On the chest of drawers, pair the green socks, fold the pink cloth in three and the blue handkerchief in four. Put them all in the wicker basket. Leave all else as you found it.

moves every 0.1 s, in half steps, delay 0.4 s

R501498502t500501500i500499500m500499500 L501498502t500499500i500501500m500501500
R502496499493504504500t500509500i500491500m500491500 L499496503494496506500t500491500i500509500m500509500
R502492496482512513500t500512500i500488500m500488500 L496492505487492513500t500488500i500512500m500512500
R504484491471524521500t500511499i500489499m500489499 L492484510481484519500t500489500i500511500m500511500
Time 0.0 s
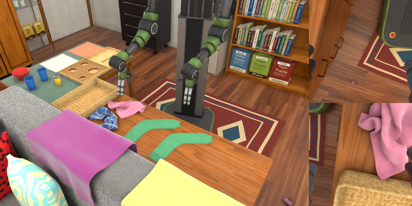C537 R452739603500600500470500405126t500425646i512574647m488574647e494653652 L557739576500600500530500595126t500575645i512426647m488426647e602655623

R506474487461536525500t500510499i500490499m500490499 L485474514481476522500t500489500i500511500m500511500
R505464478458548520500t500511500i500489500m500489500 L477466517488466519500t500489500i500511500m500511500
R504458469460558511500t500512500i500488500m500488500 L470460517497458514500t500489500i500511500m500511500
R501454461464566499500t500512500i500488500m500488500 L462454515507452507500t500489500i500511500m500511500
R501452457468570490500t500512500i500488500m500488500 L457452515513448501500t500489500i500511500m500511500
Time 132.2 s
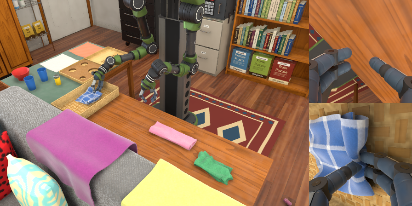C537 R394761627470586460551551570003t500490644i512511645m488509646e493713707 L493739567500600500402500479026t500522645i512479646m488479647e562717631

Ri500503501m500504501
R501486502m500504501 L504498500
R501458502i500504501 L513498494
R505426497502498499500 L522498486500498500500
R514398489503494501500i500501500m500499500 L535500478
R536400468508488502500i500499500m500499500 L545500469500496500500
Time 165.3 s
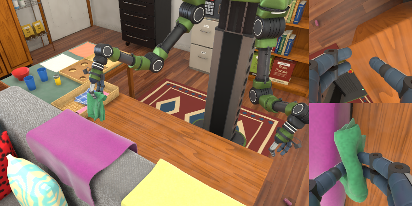C537 R421696526490599496543509590008t500478645i512503646m488503646e497680587 L651738454500600500407500463026t500522645i512479646m488479647e654714540

R403494545498514504500
R425494535498512504500
R455496522
hold
hold
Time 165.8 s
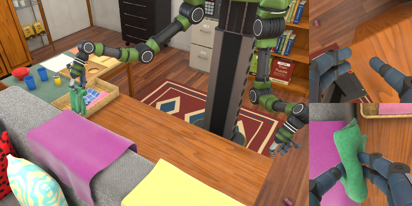C537 R394695538488599494555511583008t500478645i512503646m488503646e484665592 L651738454500600500407500463026t500522645i512479646m488479647e654714540

R503496501
hold
hold
hold
hold
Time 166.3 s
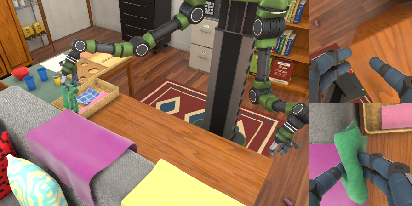C537 R386695541487599494558513580008t500478645i512503646m488503646e481660593 L651738454500600500407500463026t500522645i512479646m488479647e654714540

R506496498
hold
hold
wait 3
B500499500
B500490500
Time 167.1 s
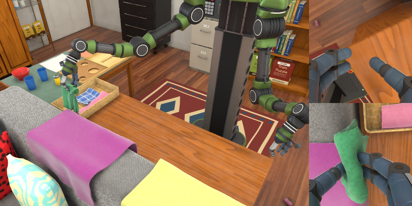C537 R387695541487599494558512580008t500478645i512503646m488503646e482660593 L651738454500600500407500463026t500522645i512479646m488479647e654714540

B500476500
B500461499
B500450499
B499443499
B499442499
B500445498
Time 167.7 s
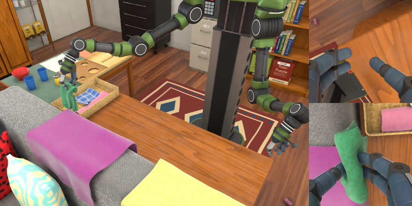C537 R383694543486599495558513581008t500478645i512503646m488503646e478660595 L647739457499600500407499463026t500522645i512479646m488479647e651714543

B500452499
B500463499
B500477500
hold
hold
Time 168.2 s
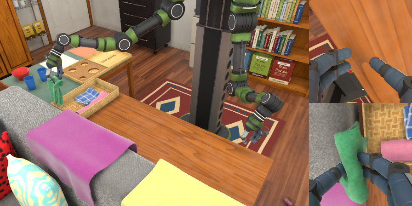C537 R357695564487599494559513580008t500478645i512503646m488503646e455660613 L620738476500600500407500463026t500522645i512479646m488479647e627714560

hold
hold
hold
hold
hold
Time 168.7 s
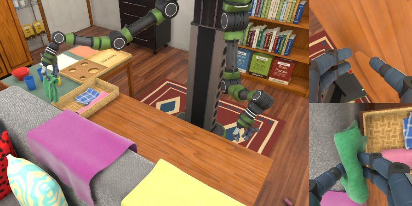C537 R352694567486599494558513580008t500478645i512503646m488503646e446661619 L615739479500600500407500463026t500522645i512479646m488479647e618714566

hold
hold
hold
hold
hold
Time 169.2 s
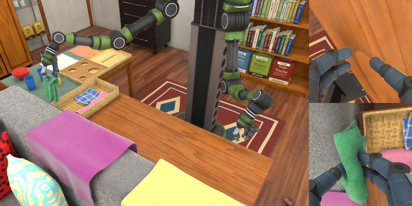C537 R351695568487599494559512580008t500478645i512503646m488503646e446660619 L614738480500600500407500463026t500522645i512479646m488479647e618714566

hold
hold
hold
hold
hold
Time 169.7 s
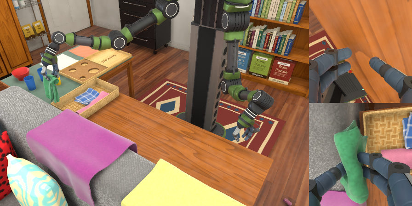C537 R351695568487599494558513580008t500478645i512503646m488503646e446660619 L614738480500600500407500463026t500522645i512479646m488479647e618714566

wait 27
R503524505499500503500
R504554507498500504500
R509588514496500505500
R514606522
R527608539501500497500
R542600559506500487500
R555586579509500480500
R563576588511500476500
